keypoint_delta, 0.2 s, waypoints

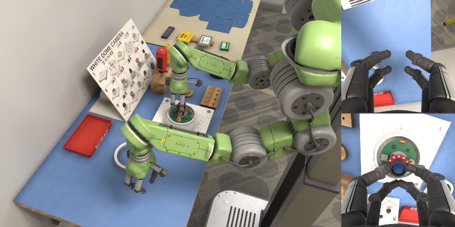R 45 904 914, -1 100 -1, -9 -1 -100, 24, tips 18 -19 145, 18 21 146, -18 5 145, -18 -4 145. L -73 872 524, 0 100 0, -56 0 -83, 27, tips 19 22 147, 18 -22 146, -18 -21 146, -18 22 147. Base. Camera 1042, 1 72 69, 100 -2 0

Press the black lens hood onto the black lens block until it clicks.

R501512500499499485502499514t500529485i500457475m500463471r500538470 L499500501497501495503501502t500501500i500500500m500500500r500500500 B500500500
